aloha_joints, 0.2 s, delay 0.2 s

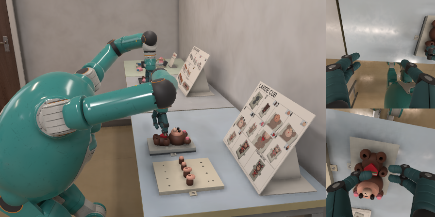R joints 130 35 -80 101 102 -86 -13, 422 59 69, 1 0 -100, -29 96 0, 32, tips 0 -26 130, 12 23 130, -12 23 131. L joints 135 100 -75 124 -61 101 -28, 386 293 193, 0 0 -100, 9 -100 0, 94, tips 0 56 146, 12 -55 147, -12 -55 147. Torso joints 346. Base. Camera 371 -1197 596, 4 95 -32, 100 -5 -2
[2.351, 1.749, -1.317, 2.163, -1.072, 1.767, -0.494, 0.75, 0.000, 0.056, 0.146, 0.012, -0.055, 0.147, -0.012, -0.055, 0.147, 2.262, 0.610, -1.396, 1.767, 1.773, -1.502, -0.223, 0.25, 0.000, -0.026, 0.130, 0.012, 0.023, 0.130, -0.012, 0.023, 0.131, 0.346, 0.000, 0.000, 0.000]

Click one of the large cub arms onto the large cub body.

[2.351, 1.750, -1.318, 2.164, -1.072, 1.764, -0.494, 0.75, 0.000, 0.057, 0.146, 0.012, -0.055, 0.147, -0.012, -0.055, 0.147, 2.241, 0.789, -1.331, 1.840, 1.809, -1.565, -0.544, 0.22, 0.000, -0.024, 0.130, 0.012, 0.019, 0.130, -0.012, 0.019, 0.130, 0.347, 0.000, 0.000, 0.000]
